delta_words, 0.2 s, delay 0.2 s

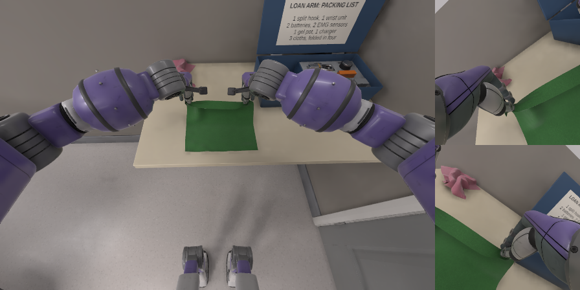R 99 427 439, 0 99 14, -1 -14 99, 0, tips 15 37 125, 21 49 125, 5 51 125, -13 47 122. L -102 426 438, 0 99 13, 1 13 -99, 0, tips 16 -38 125, 22 -50 126, 4 -49 125, -12 -47 122. Base. Head 0 60. Camera 1287, 0 87 50, 100 0 0

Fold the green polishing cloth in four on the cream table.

R right 4 down 3 near 38 tipnear 1 ccw 1t502521492i499491496m500494497r500500500 L right 3 down 2 near 40 tipnear 1 ccw 1t501480492i497512495m501504498r500500500
